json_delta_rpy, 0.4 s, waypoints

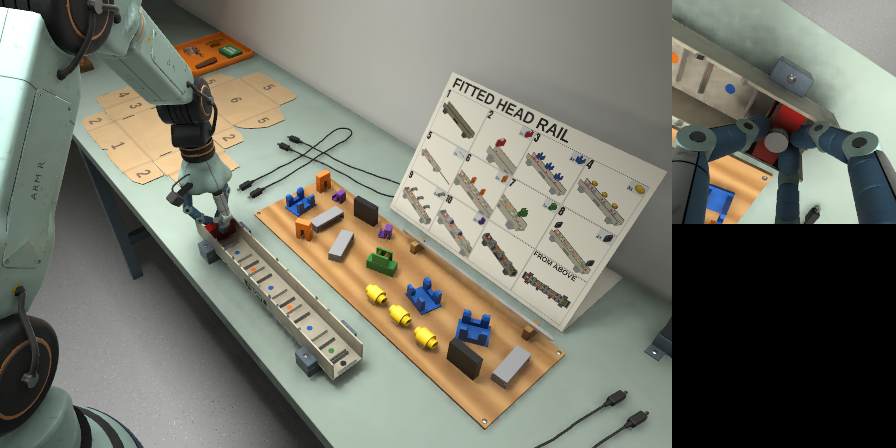R 421 185 55, -2 -9 -100, 23 97 -9, 15, tips 0 -21 146, 8 10 143, -8 10 142. Base. Camera -44 -484 752, 57 46 -67, 61 -79 -2

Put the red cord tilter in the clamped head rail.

{"arm": {"position": {"x": 0.0, "y": -0.1, "z": -2.0}, "rotation": {"roll": -0.2, "pitch": 0.2, "yaw": 0.0}, "grip": 0.26, "thumb": {"thumb_x": 0.0, "thumb_y": -6.4, "thumb_z": 0.0}, "index": {"index_x": 15.1, "index_y": 5.1, "index_z": 4.1}, "middle": {"middle_x": -15.2, "middle_y": 5.1, "middle_z": 4.1}}, "base": {"forward": -0.2, "left": 0.0, "turn_left": 0.0}}
